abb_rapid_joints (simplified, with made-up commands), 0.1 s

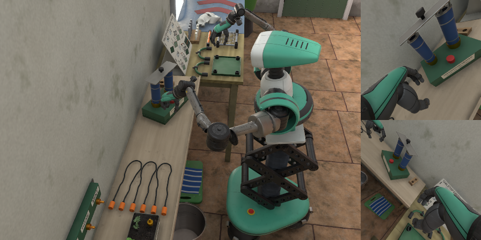R joints 119 110 -70 121 103 -88 2, 353 -432 273, 0 -1 -100, 98 20 0, 42, tips 15 18 125, 24 75 125, 7 76 126, -10 40 66, -21 39 60. L joints 101 39 -83 103 66 -69 44, 571 45 142, 2 0 -100, -92 39 -2, 44, tips 15 -17 124, 24 -76 125, 6 -77 126, -10 -40 66, -22 -39 59. Torso joints 196. Base. Camera 289 1436 1316, 12 -74 -66, -99 -15 -2
T_ROB_R: MoveAbsJ [119.0,110.0,-70.4,121.0,102.9,-87.9,2.0], v10, fine, tool0;
T_ROB_R: g_MoveTo 42.0;
T_ROB_R: Set_thumb [14.8,18.2,124.6];
T_ROB_R: Set_index [23.8,74.8,125.4];
T_ROB_R: Set_middle [6.5,75.6,125.7];
T_ROB_R: Set_ring [-9.8,40.0,66.0];
T_ROB_R: Set_little [-20.9,38.8,59.7];
T_ROB_L: MoveAbsJ [100.5,38.6,-82.5,102.8,65.6,-69.0,44.4], v10, fine, tool0;
T_ROB_L: g_MoveTo 44.0;
T_ROB_L: Set_thumb [15.1,-17.3,124.4];
T_ROB_L: Set_index [23.5,-76.0,125.4];
T_ROB_L: Set_middle [6.0,-76.6,125.8];
T_ROB_L: Set_ring [-9.9,-40.0,65.8];
T_ROB_L: Set_little [-21.6,-38.5,59.1];
Set_torso [195.9];
Set_base [0.0,0.0,0.0];

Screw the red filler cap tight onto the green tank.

T_ROB_R: MoveAbsJ [119.0,110.0,-70.5,121.0,102.8,-87.9,2.0], v10, fine, tool0;
T_ROB_R: g_MoveTo 42.4;
T_ROB_R: Set_thumb [15.0,18.1,124.5];
T_ROB_R: Set_index [23.7,74.6,125.4];
T_ROB_R: Set_little [-20.7,38.7,59.7];
T_ROB_L: MoveAbsJ [100.4,41.3,-82.1,104.2,65.8,-70.7,45.7], v200, fine, tool0;
T_ROB_L: g_MoveTo 44.2;
T_ROB_L: Set_thumb [15.4,-16.6,124.5];
T_ROB_L: Set_index [23.5,-76.1,125.3];
T_ROB_L: Set_middle [5.9,-77.1,125.8];
T_ROB_L: Set_ring [-9.9,-40.0,65.4];
T_ROB_L: Set_little [-21.3,-38.6,59.2];
Set_base [0.1,0.0,0.0];
